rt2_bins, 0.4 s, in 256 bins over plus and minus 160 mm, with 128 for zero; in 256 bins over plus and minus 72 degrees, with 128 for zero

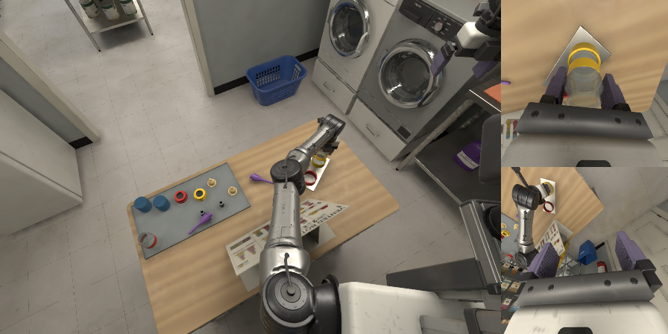R 622 -163 583, 0 0 -100, 0 -100 0, 94. L 665 69 102, 0 0 -100, 7 -100 0, 55. Base. Camera 47 287 1002, 48 10 -87, 13 -99 -4

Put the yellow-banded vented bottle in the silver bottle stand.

0 128 128 128 128 128 128 0 128 128 129 128 128 128 49 128 128 128
